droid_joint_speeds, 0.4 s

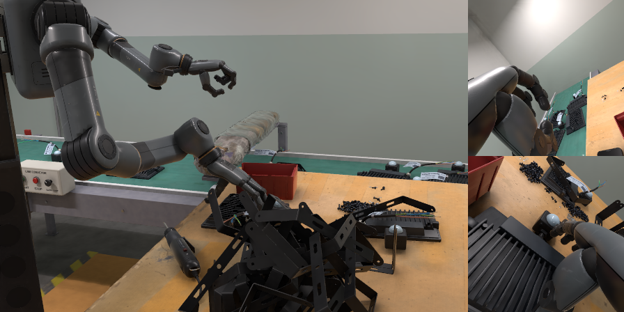R joints -5 36 -40 109 -14 -81 92, 441 -256 38, -1 0 -100, 72 -69 -1, 96, tips 17 -33 109, 31 124 111, 6 127 111, -20 126 109. L joints 51 64 -81 123 -17 -45 97, 559 31 287, 49 -23 -84, -76 36 -54, 6, tips 17 -30 107, 25 -62 109, 6 -44 75, -13 -40 67. Torso joints 730. Camera -106 -1465 591, 39 87 -30, 91 -42 -4

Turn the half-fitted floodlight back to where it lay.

[0.03, -0.01, -0.07, -0.16, -0.02, 0.12, 0.09, 0.00, 0.000, -0.004, -0.001, 0.001, 0.001, -0.001, 0.000, -0.002, 0.002, 0.000, 0.000, 0.000, 0.00, 0.00, 0.00, 0.00, 0.00, 0.00, 0.00, 0.94, 0.000, 0.000, 0.000, 0.000, 0.000, 0.000, 0.000, 0.000, 0.000, 0.000, 0.000, 0.000, 0.000]
